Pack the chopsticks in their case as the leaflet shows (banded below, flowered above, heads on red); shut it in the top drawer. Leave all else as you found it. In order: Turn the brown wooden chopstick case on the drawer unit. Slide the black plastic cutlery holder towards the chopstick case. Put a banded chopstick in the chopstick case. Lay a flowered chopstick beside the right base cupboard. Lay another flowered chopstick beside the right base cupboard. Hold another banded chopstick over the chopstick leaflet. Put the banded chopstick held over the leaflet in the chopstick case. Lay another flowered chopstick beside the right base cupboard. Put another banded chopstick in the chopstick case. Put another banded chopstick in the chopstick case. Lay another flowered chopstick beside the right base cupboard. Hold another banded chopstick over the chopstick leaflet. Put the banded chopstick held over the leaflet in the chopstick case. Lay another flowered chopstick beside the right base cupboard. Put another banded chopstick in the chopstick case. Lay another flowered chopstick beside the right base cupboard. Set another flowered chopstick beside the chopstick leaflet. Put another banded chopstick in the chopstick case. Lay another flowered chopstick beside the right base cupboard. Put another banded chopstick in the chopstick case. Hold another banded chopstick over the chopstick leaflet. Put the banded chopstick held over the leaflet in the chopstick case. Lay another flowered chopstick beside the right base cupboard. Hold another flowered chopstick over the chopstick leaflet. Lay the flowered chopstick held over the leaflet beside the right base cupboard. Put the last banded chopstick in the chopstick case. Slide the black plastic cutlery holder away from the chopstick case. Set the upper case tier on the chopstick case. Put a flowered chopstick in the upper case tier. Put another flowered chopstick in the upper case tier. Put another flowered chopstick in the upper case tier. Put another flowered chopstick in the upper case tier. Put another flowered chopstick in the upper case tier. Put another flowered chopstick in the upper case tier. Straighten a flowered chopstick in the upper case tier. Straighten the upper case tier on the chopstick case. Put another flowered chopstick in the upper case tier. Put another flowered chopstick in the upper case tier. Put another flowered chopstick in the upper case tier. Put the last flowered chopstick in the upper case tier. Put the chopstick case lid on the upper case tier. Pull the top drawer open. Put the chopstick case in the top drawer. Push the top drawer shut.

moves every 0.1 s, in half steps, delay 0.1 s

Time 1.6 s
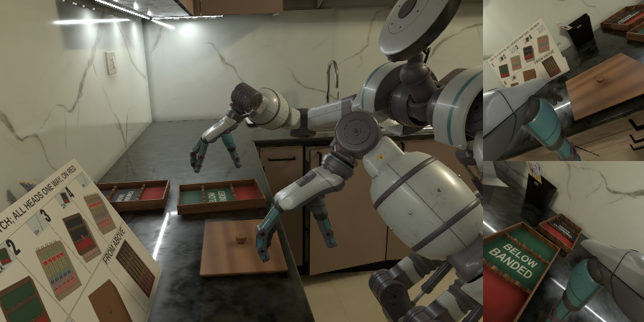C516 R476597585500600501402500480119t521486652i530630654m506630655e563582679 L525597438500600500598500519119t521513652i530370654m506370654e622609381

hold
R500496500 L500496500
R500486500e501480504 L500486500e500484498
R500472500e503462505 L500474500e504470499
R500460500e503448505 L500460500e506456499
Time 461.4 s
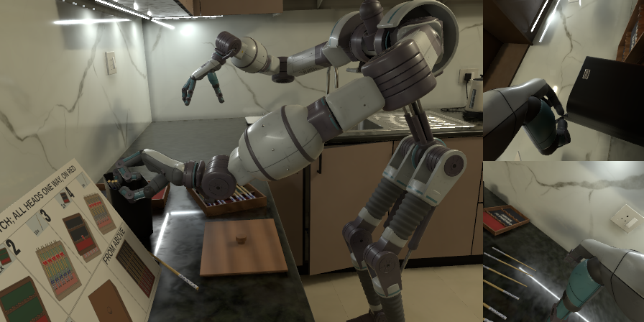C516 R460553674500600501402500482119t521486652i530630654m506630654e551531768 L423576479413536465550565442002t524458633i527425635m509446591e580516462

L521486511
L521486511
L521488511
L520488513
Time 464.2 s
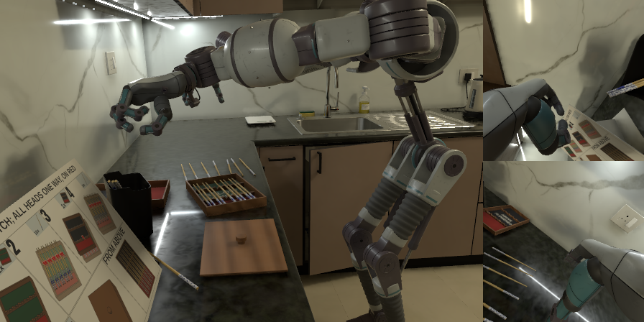C516 R460553674500600501402500482119t521486652i530630654m506630654e551531768 L442540465489566425594530513002t524458634i527425635m509446593e578493462

L502494494503498492500
L502496497500498496500
L500500500501500498500
L500500500
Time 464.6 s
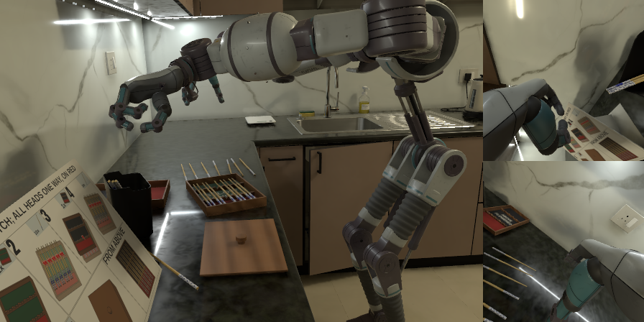C516 R460553674500600501402500482119t521486652i530630654m506630654e551531768 L443539464493567426596525514002t524458634i527425635m509446593e577492462

hold
hold
hold
L485522519503492492500e461494523
L469544540507484485500
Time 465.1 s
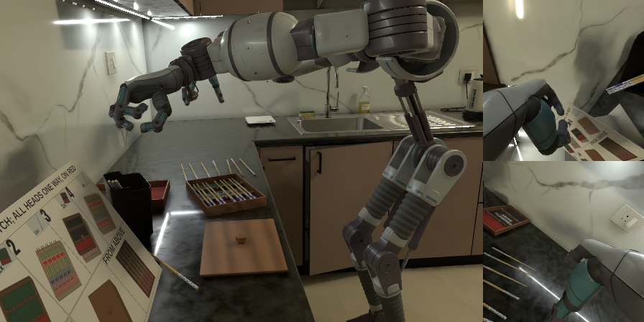C516 R460553674500600501402500482119t521486652i530630654m506630654e551531768 L443539464494568427596525515002t524458634i527425635m509446593e577492462

L458556554508480481500
L458554554508480481500
L466546545505484484500
L475536534505488489500
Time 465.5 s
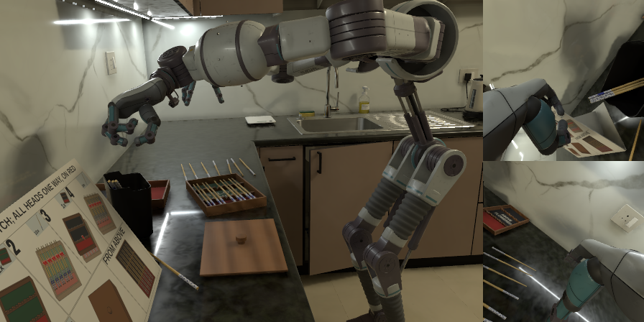C516 R459553674500600501402501482119t521486652i530630654m506630654e551531768 L435550474512571431595511529002t524458634i527425635m509446593e561493473

L485524524504492491500e460502536
L489516517503494492500
L491510511502496497500
L495510508
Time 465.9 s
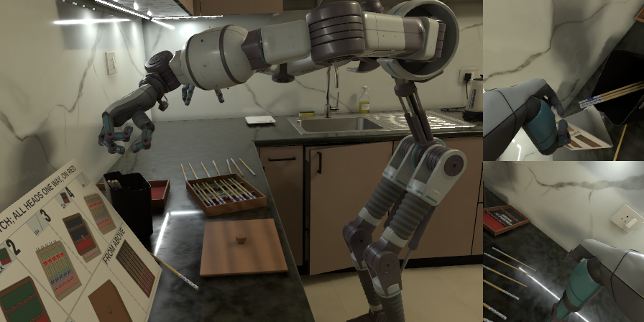C516 R460553674500600501402500482119t521486652i530630654m506630654e551531768 L433555479521572434594504535002t524458634i527425635m509446593e552494481

hold
L498498499500500500500
L501500498
hold
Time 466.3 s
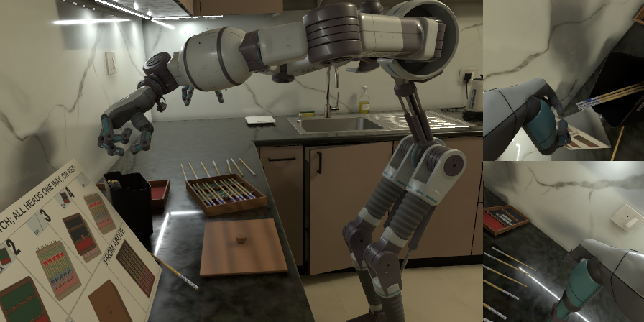C516 R460553674500600501402500482119t521486652i530630654m506630654e551531768 L432556480522572434594504535002t524458634i527425635m509446593e551495482

hold
hold
L499508502497512508500t500499499i500501499
L498516503496524517500t500497499i500503499m500500497
L502522504497532519500t500499500i500501500m499500500
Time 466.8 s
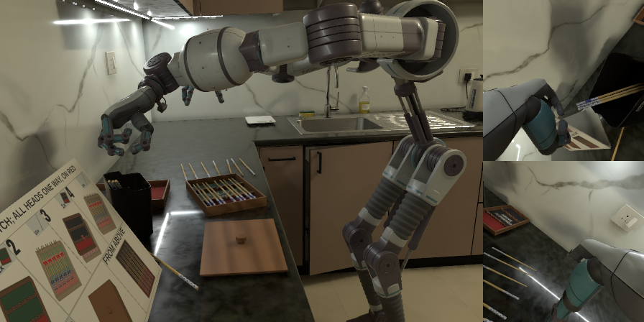C516 R460553674500600501402500482119t521486652i530630654m506630654e551531768 L432556480518572433594506532002t524458633i527425635m509446593e552495481

L502522504499532521500t500498499i500502499m500500498
L500524504499532521500t500501501i500500501m500500502
L498524506497532519500e548516462
L498522506496534521500i500499501e546516466
